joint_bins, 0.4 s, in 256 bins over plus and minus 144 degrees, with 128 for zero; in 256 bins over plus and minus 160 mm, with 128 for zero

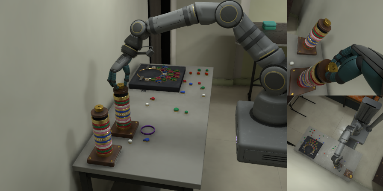R joints 24 40 27 72 15 49 -60, 610 27 211, 0 0 -100, 69 72 0, 23, tips 13 22 104, 18 57 105, 3 57 105. Torso joints 537. Base. Camera 262 980 709, 23 -85 -48, -97 -24 -4

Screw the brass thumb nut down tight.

100 121 99 137 110 117 186 24 127 130 127 128 126 128 128 127 128 128 128 128 128
